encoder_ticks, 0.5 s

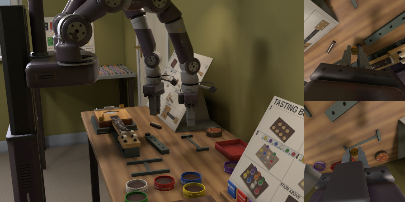R joints -3 51 29 78 1 21 -163, 482 -167 103, 1 1 -100, 25 97 1, 24. L joints -29 35 52 74 1 18 164, 388 7 109, 0 -1 -100, -69 -72 0, 22. Torso joints 853. Base. Camera -30 -1521 549, 25 94 -24, 96 -26 -3
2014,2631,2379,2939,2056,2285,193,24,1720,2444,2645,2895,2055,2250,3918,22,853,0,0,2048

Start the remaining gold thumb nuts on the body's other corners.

2015,2631,2379,2939,2056,2285,192,0,1719,2444,2644,2894,2054,2250,3919,0,853,-88,115,2049
